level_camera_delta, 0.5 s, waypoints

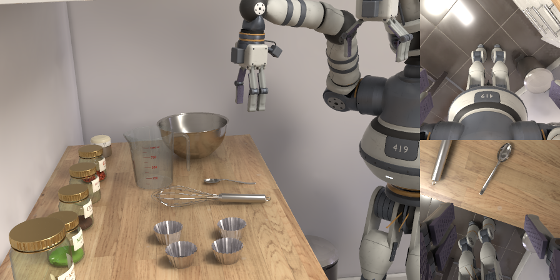R 83 313 1257, -8 100 -1, -42 -2 91, 76. L 381 208 1208, 0 100 0, -77 0 64, 120. Camera 534, -1 31 95, 100 4 0

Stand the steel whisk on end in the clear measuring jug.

R496580405496532508487 L500500500500500500500
